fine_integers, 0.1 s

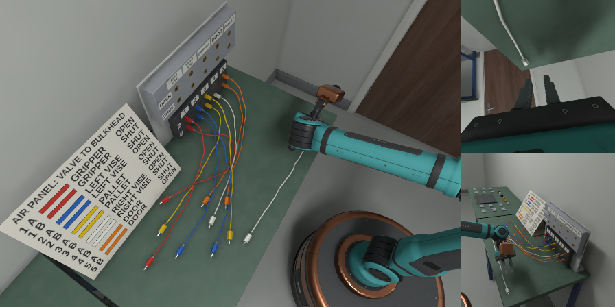R 557 -142 87, 12 -77 -63, 99 14 1, 23. Camera 429 518 897, 29 -39 -87, -78 -62 2
55687,-14200,8704,15483,17793,-7311,2339

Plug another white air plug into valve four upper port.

53530,-16891,7318,16723,17017,-8040,2339
